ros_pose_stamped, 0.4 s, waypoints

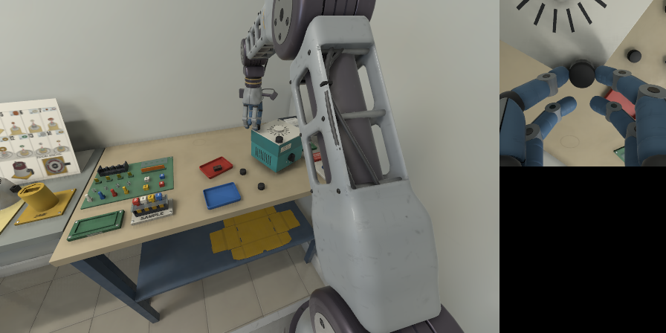R 968 -76 170, 0 0 -100, -81 59 0, 25, tips 19 -21 147, 18 20 147, -18 15 146, -18 -15 147. Base. Head -19 39. Camera 321 162 503, 74 -26 -63, -33 -94 0
pose: {position: {x: 0.9675, y: -0.0760, z: 0.1700}, orientation: {x: -0.453, y: 0.891, z: 0.000, w: 0.001}}
gripper: {position: 0.0250}
thumb: {thumb_x: 0.0189, thumb_y: -0.0209, thumb_z: 0.1465}
index: {index_x: 0.0184, index_y: 0.0201, index_z: 0.1469}
middle: {middle_x: -0.0184, middle_y: 0.0155, middle_z: 0.1462}
ring: {ring_x: -0.0184, ring_y: -0.0152, ring_z: 0.1466}
base: {forward: 0.0000, left: 0.0000, turn_left: 0.000}
head: {pan: -0.334, tilt: 0.677}

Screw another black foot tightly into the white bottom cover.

pose: {position: {x: 0.9756, y: -0.0901, z: 0.1700}, orientation: {x: -0.019, y: 1.000, z: -0.001, w: 0.001}}
gripper: {position: 0.0061}
thumb: {thumb_x: 0.0190, thumb_y: -0.0008, thumb_z: 0.1391}
index: {index_x: 0.0184, index_y: -0.0070, index_z: 0.1353}
middle: {middle_x: -0.0184, middle_y: -0.0055, middle_z: 0.1356}
ring: {ring_x: -0.0184, ring_y: 0.0061, ring_z: 0.1358}
